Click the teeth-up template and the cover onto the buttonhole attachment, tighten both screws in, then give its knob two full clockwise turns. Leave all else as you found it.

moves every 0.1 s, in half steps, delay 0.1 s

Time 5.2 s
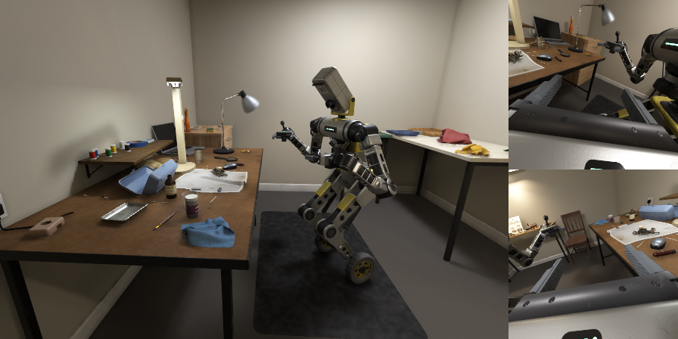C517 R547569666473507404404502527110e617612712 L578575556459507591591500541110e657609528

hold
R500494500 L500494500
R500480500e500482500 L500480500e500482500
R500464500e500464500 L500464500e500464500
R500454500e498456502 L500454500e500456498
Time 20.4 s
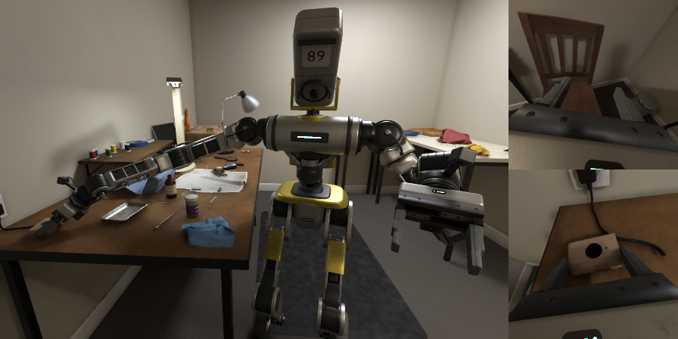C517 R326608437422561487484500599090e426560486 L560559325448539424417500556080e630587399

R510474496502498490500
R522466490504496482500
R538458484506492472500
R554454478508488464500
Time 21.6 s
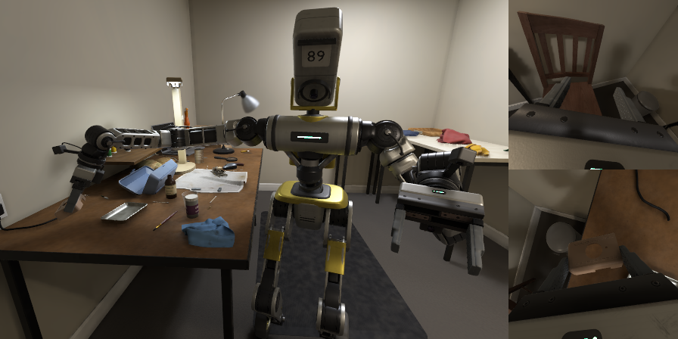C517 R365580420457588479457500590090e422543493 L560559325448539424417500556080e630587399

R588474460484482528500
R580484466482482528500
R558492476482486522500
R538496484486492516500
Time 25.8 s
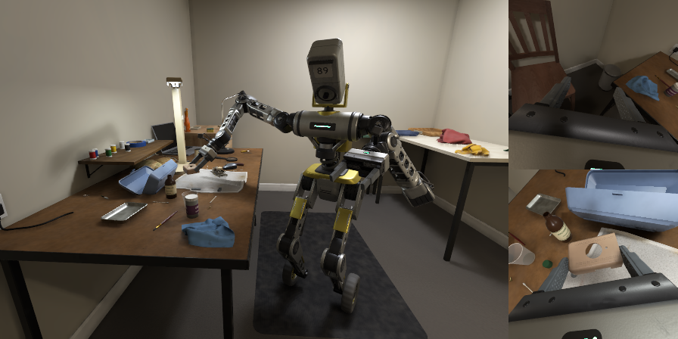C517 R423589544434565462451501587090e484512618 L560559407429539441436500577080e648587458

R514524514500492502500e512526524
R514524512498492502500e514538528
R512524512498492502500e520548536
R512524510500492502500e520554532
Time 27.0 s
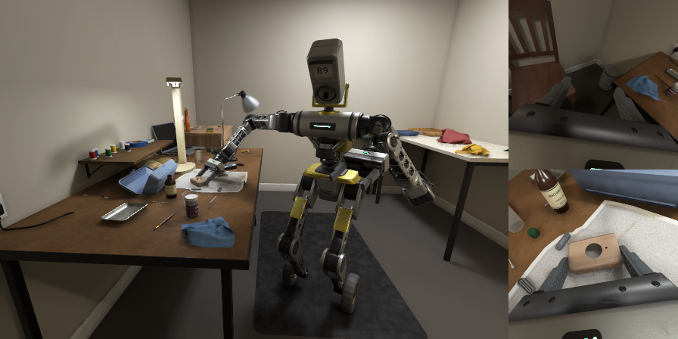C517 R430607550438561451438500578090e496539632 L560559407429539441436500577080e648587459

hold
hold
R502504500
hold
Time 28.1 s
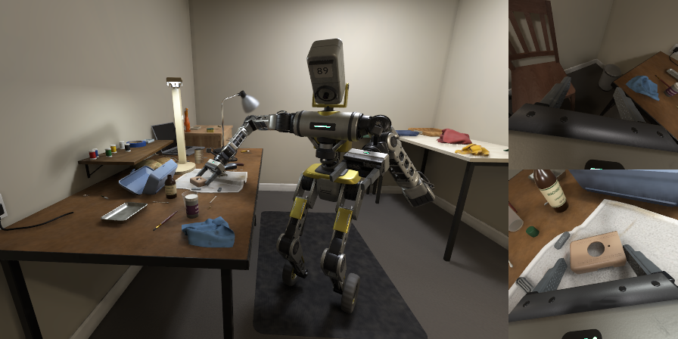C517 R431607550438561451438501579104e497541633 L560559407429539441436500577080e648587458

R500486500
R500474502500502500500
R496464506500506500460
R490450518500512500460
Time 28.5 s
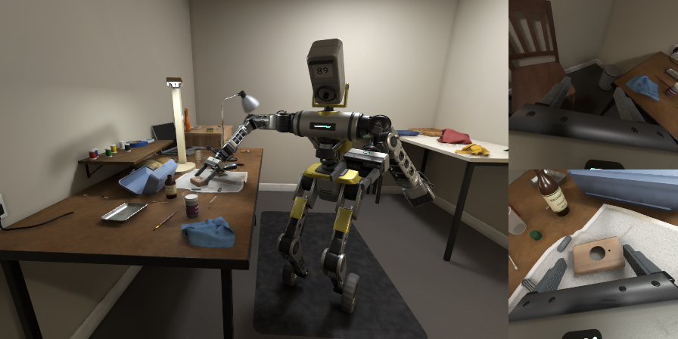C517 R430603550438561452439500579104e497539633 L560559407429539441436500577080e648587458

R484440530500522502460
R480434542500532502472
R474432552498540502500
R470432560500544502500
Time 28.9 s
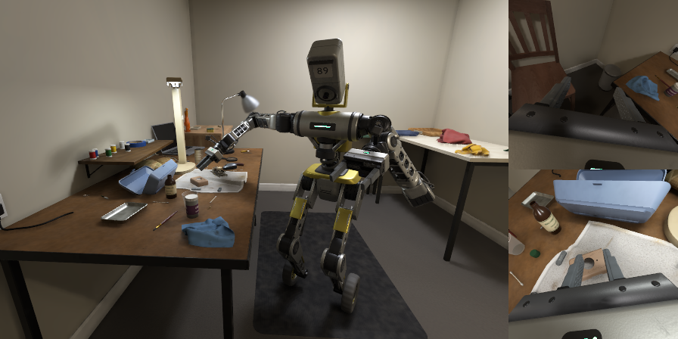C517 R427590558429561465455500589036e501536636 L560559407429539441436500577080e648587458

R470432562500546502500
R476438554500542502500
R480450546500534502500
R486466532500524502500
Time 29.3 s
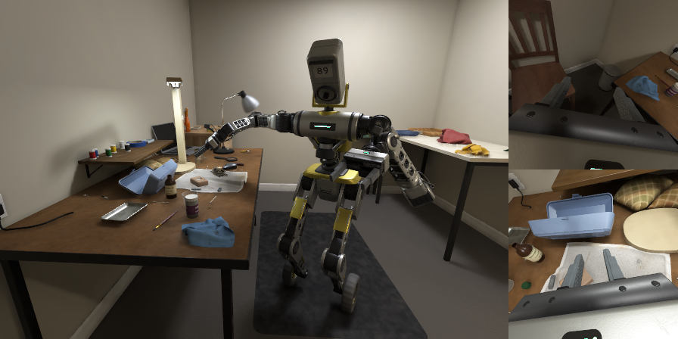C517 R421576570421560489486500599036e504536637 L560559407429539441436500577080e648587458

R490478520500516502500
R496490508
hold
R500500500
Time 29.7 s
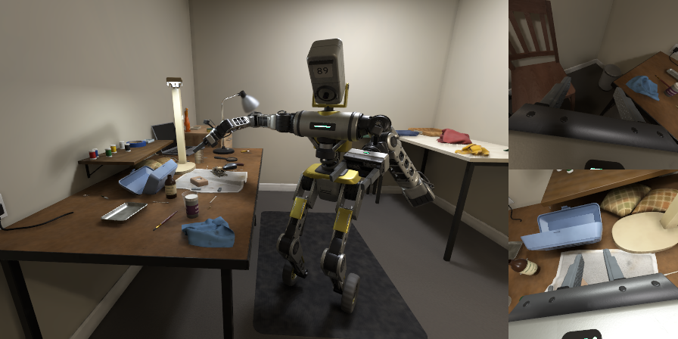C517 R419572574419559496496500600036e503536637 L560559407429539441436500577080e648587458

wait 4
R498500500
hold
R500500498
hold
hold
B503500501
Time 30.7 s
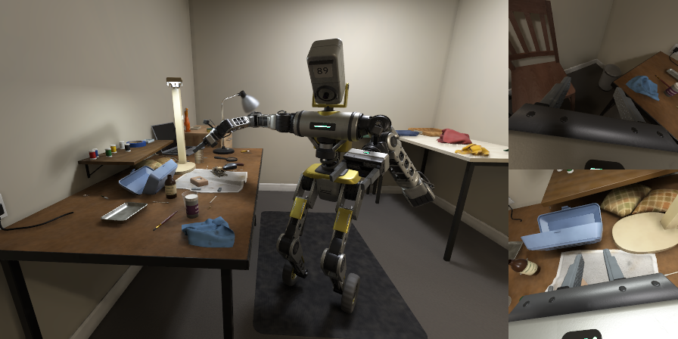C517 R419572574419559496495500600036e503536637 L560559407429539441436500577080e648587458

B512500503
B525500507
R498502498 B537500510
B547501513
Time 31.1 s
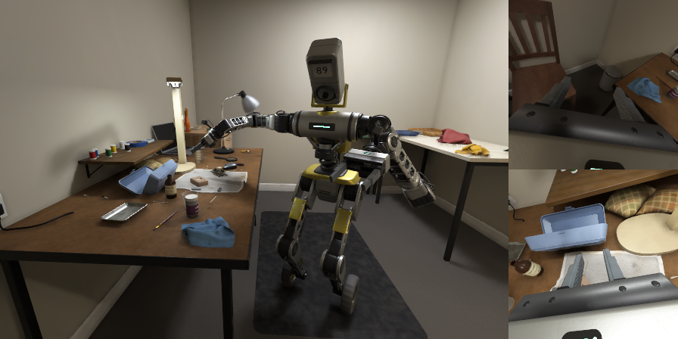C517 R416571568419559495494500600036e499536632 L559559403430539440435500576080e646587455

B555501515
B560501517
B563501518
B563501518
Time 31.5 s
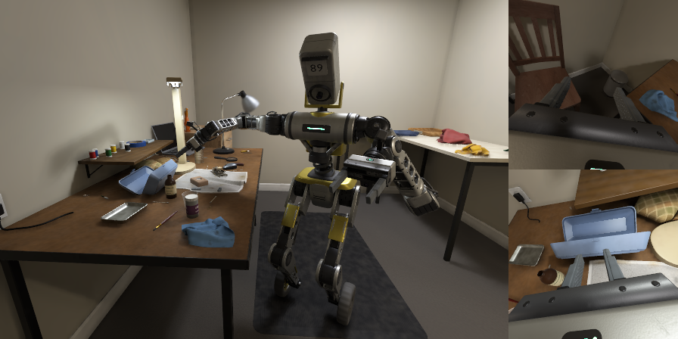C517 R403572541420559492490500599036e482536608 L552559382433539437432500573080e637587438

B561501517
B555501515
B547501513
B537500511
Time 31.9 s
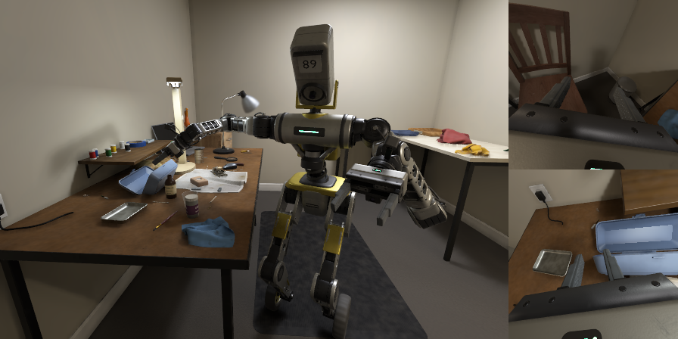C517 R389572509420559488485500599036e465536580 L546559357436539434428500570080e628587418

B526500508
B514500504
hold
B500500500
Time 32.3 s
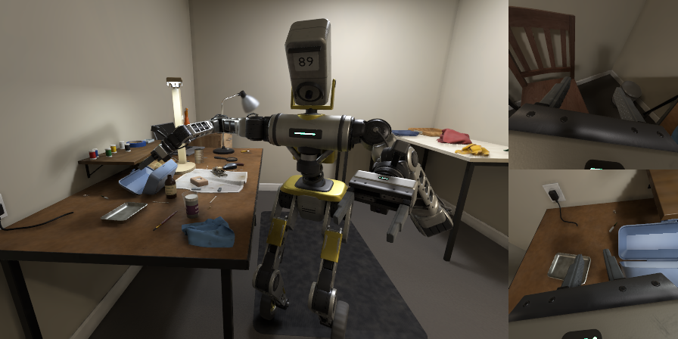C517 R383572493421559486482500598036e457536567 L544559346438539432426500568080e624587409

B501500500
B503500501
B504500501
B505500501
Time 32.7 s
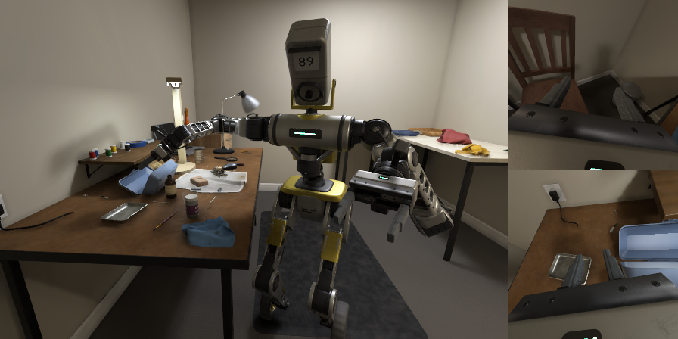C517 R383572493420559486482500598036e457536566 L544559346438539432426500568080e624587409

B506500502
B507500502
B507500502
B508500502
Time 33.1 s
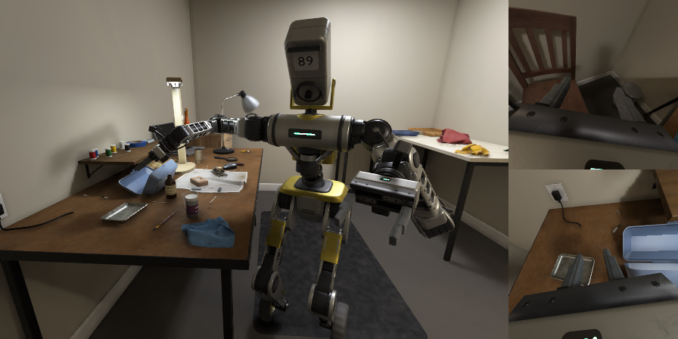C517 R381572490421559485482500598036e455536564 L544559344438539432426500567080e624587407

B508500502
B509500502
B509500503
B510500503
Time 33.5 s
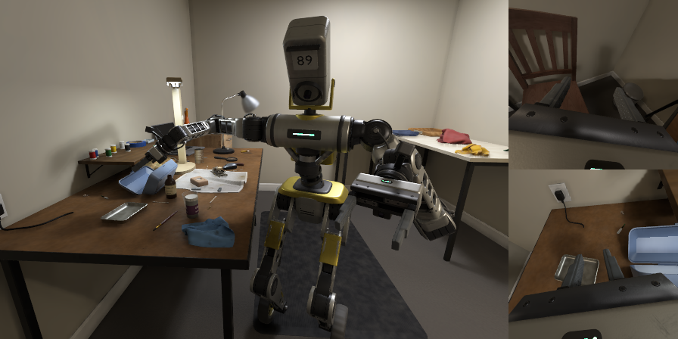C517 R380572486421559485481500598036e453536560 L543559341439539431426500567080e622587404

B510500503
B510500503
B510500503
B511500503
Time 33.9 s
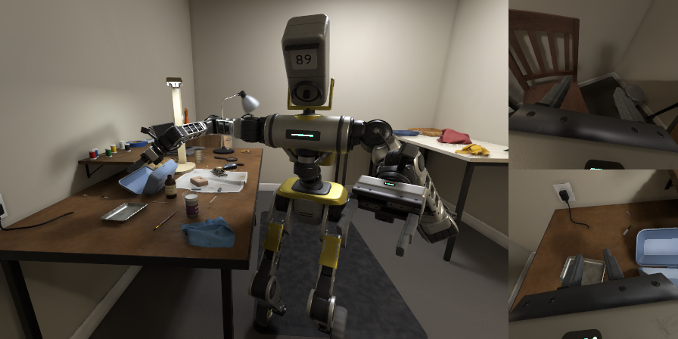C517 R378572480421559484480500598036e451536555 L542559337439539431425500566080e621587401

B511500503
B511500503
B510500503
B510500503
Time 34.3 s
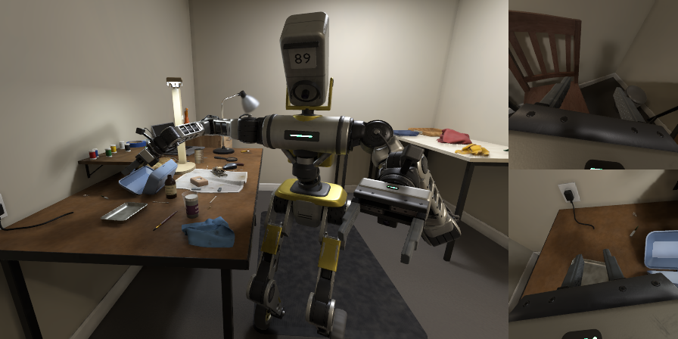C517 R376572474421559483479500598036e448536550 L542559332440539430424500565080e620587397

B510500503
B510500503
B509500502
B509500502
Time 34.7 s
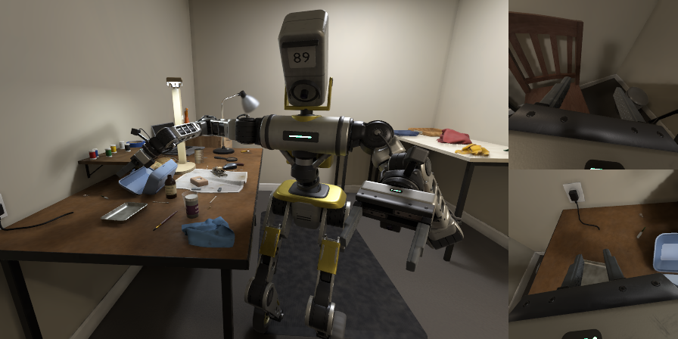C517 R374572469421559483478500598036e445536545 L541559328440539430424500565080e619587394

B508500502
B507500502
B507500502
B506500502
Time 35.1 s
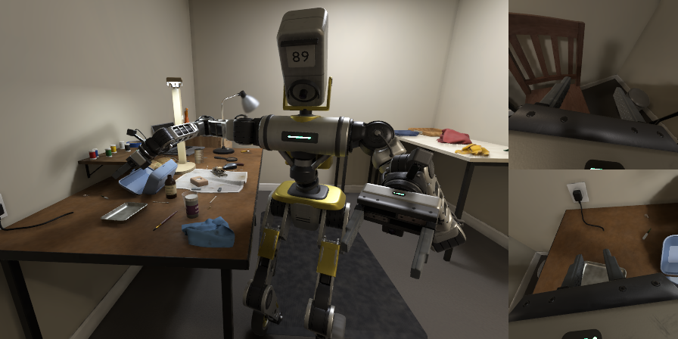C517 R372572465421559482478500598036e444536541 L540559325441539429423500564080e618587391

B505500502
B504500501
B504500501
hold
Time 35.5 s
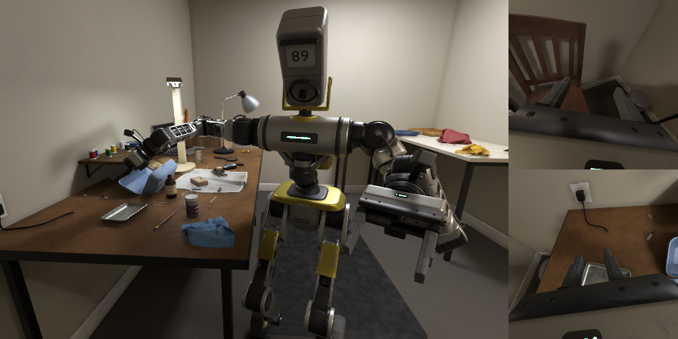C517 R372572462421559482477500597036e442536538 L540559323441539429423500564080e617587389

B501500500
hold
hold
hold
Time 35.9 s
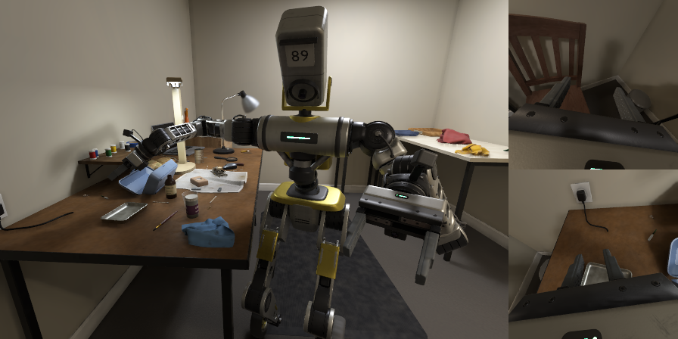C517 R371572461421559482477500597036e442536538 L540559322441539429423500564080e617587389

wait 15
R500504500 L500504500
R500516500e500516500 L500516500e500516500
R500532500e500534500 L500532500e500532498
R500544500e500544500 L500544500e500544500
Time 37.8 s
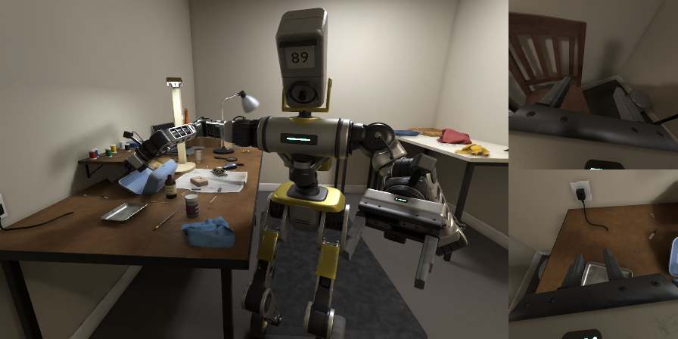C517 R371574461421559482477500597036e442537538 L540562322441539429423500564080e617588389

R500550500e500542500 L500550500e502546506
R500548500e500540500 L500548500e502544506
R500542500e500540500 L500542500e500542502
R500540500e500540500 L500540500e500540500
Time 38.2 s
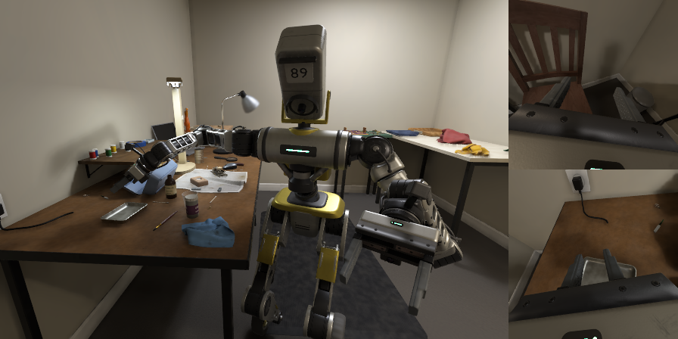C517 R371585461421559482477500597036e442547538 L540572322441539429423500564080e617598390

R500534500e500540500 L500534500e498536496
R500518500e500532500 L500518500e498526490
hold
hold
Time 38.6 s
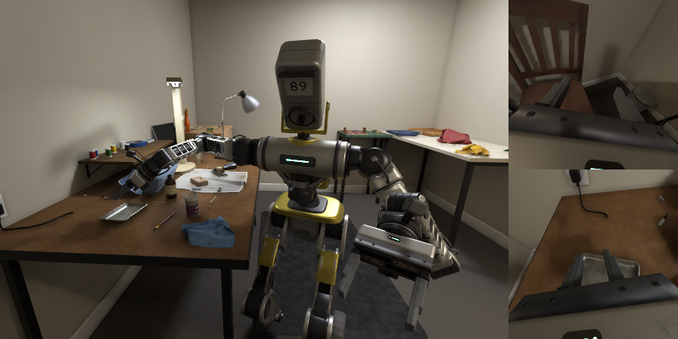C517 R371590461421559482477500597036e442555538 L540578322441539429423500564080e617606389

hold
hold
R490500508500502500500
R478496516500504500496
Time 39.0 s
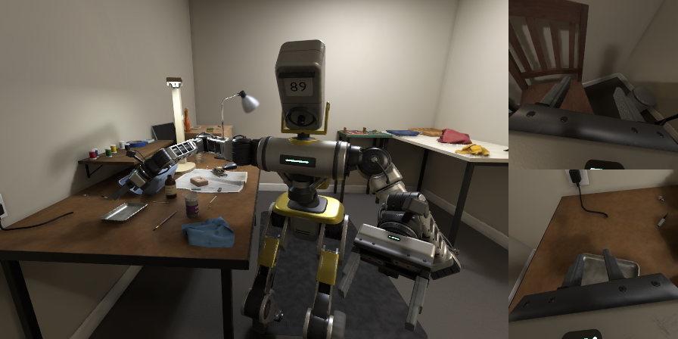C517 R371590461421559482477500597036e442555538 L540578322441539429423500564080e617606389

R460494530500508498500
R444494544500512498500
R432496554500514498500
R424498560500514498500
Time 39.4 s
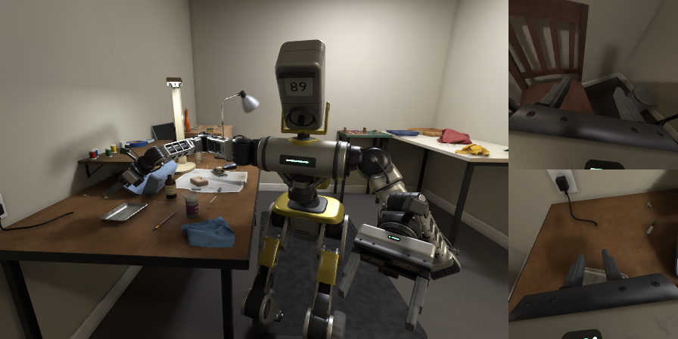C517 R361589469421560487484500599032e442555538 L540578322441539429423500564080e617606389

R420500562500516498500e486502488
R420504562502516498500e482504484
R420508562500516498500e478500480
R420510564500516498500e474500474
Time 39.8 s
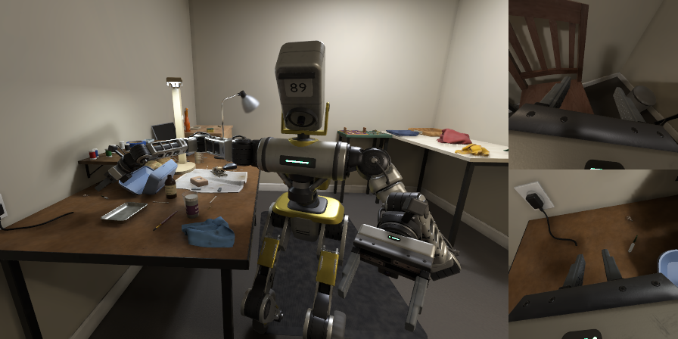C517 R344590482421562497496500600032e439554535 L540578322441539429423500564080e617606388

R420514562500516498500
R420518560500516498500
R420522562500516498500
R422524560500516498500
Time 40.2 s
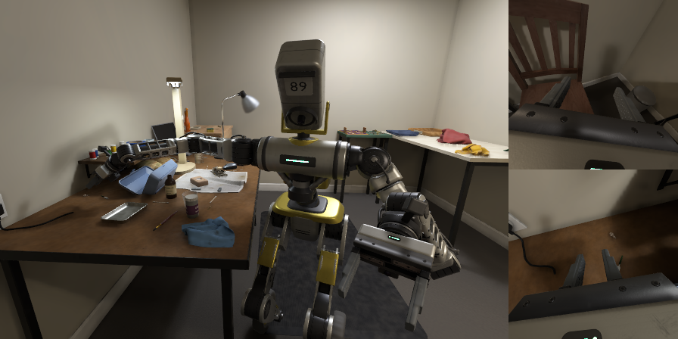C517 R326593496423563506508500600032e433554529 L540578322441539429423500564080e617606389

R430528554502516498500
R440530546502512498500
R456528534500508500500
R470526522500506500500
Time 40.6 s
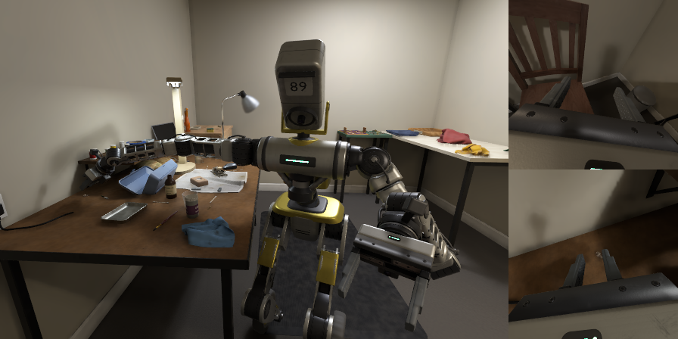C517 R312599508425565514518500598032e424554516 L540578322441539429423500564080e617606389

R484520510
R494512504
R500506502
hold
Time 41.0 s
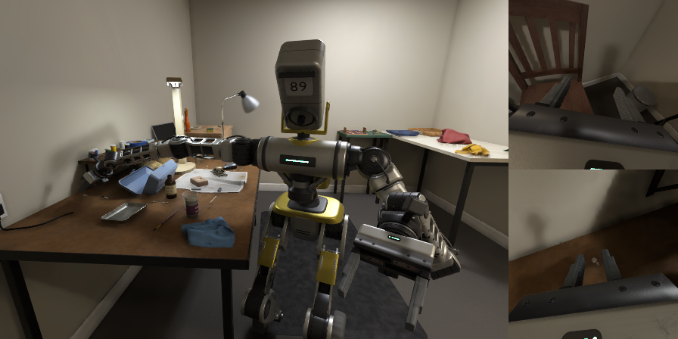C517 R309603510425565515520500598032e421554510 L540578322441539429423500564080e617606389

hold
hold
R498508500
R494516500
R492526500
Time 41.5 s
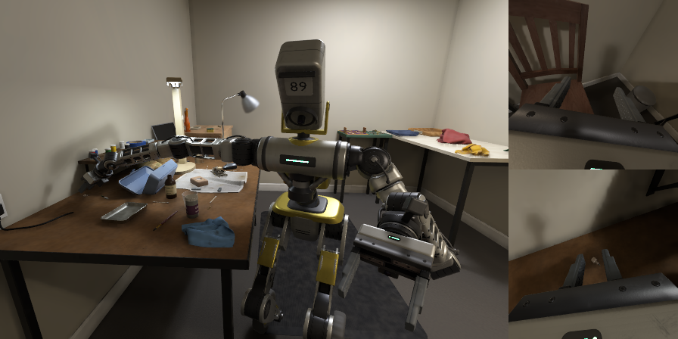C517 R309603510425565515520500598032e420554509 L540578322441539429423500564080e617606389

R492530498500498502500
R494524500
R498512500
R500504500
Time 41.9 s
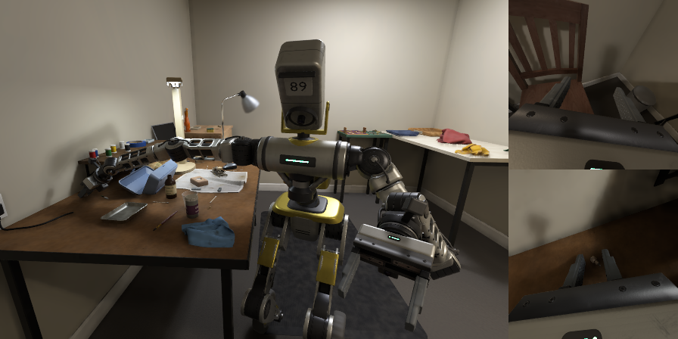C517 R307609510424564515519500598032e419556504 L540578322441539429423500564080e617606389

R500502500
hold
R500502500500500500468
hold
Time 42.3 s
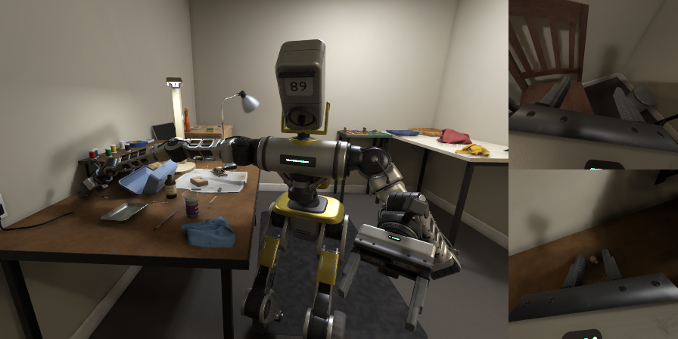C517 R307609510424564515519500598032e418556504 L540578322441539429423500564080e617606389

hold
hold
hold
hold
R500498500 L500496500
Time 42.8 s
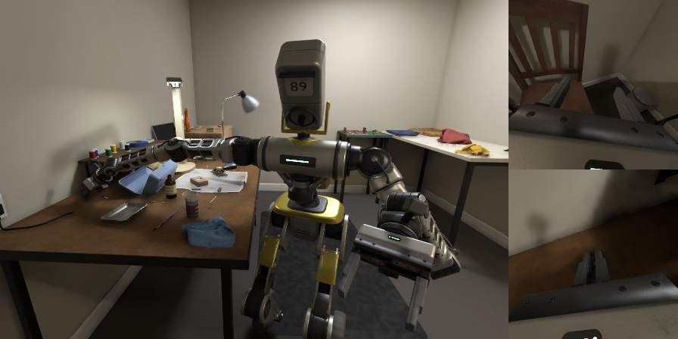C517 R307609510424564515519500598009e419556504 L540578322441539429423500564080e617606389

R500486500e500482498 L500484500e500484500
R500466500e500464498 L500466500e500466500
R500452500e500456502 L500452500e498456498
R502450500e502456506 L500450500e498454496
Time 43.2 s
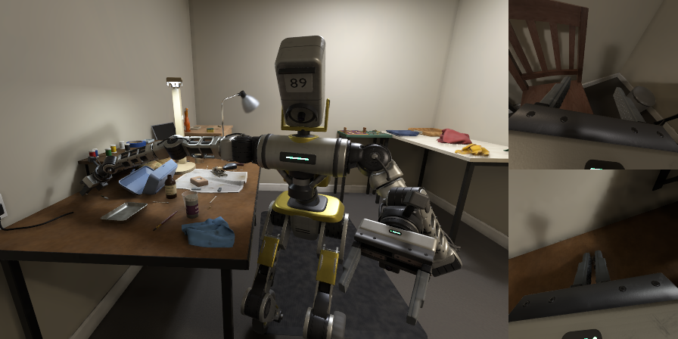C517 R307605510424564515519500598009e418552504 L540574322441539429423500564080e617602388

R500452500e502456504 L500454500e498456496
R500456500e500458500 L500458500e500458498
R500460500e500460500 L500460500e500460500
R500470500e498462496 L500468500e502464506
